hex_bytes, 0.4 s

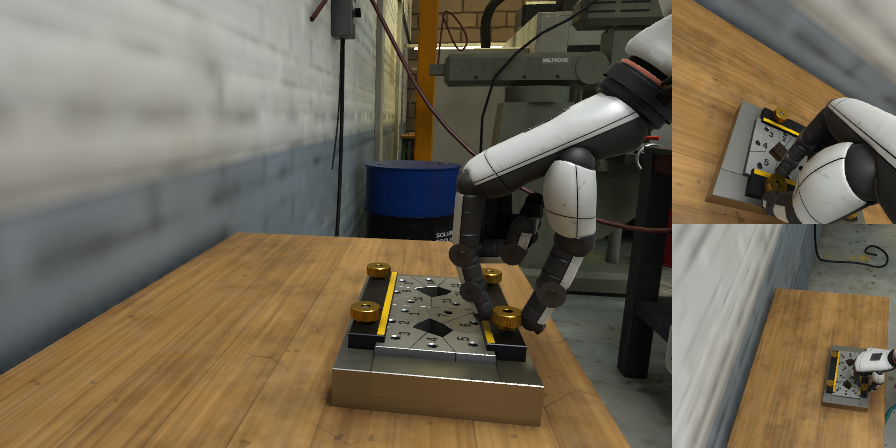R 158 167 448, -2 100 1, -91 -3 42, 9, tips 24 45 178, 22 87 178, 10 63 98, -14 59 89, -30 58 80. Base. Camera 243, 0 20 98, 100 -1 0

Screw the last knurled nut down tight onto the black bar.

800800800800800800E8775379281787B86381B800800800800800800800800800800800800
